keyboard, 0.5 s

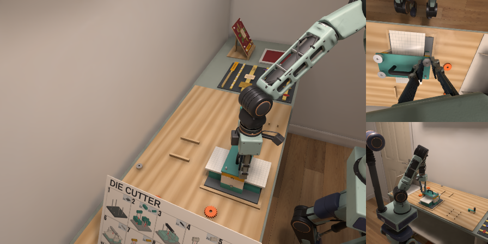R 172 688 544, 0 100 0, -9 0 -100, 23. Base. Camera 1657, -3 65 76, 100 4 0

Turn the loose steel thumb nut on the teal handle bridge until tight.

> e48 x23
